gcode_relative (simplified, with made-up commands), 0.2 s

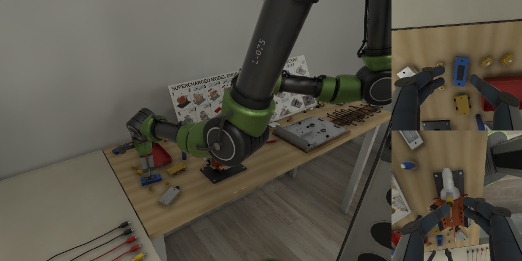R 365 -116 930, -3 12 -99, -93 35 7, 22, tips 0 -20 145, 12 19 146, -12 19 146. L 568 141 842, 0 0 -100, 87 -49 0, 42, tips 0 30 145, 12 -29 146, -12 -29 147. Base. Camera -36 601 1421, 55 -68 -50, -79 -61 -3

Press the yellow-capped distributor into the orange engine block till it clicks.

T1 G91 G1 X-0.5 Y0.0 Z-6.1 A0.0 B0.0 C0.0 S21.9
T2 G91 G1 X0.0 Y0.0 Z0.0 A0.0 B0.0 C0.0 S41.9
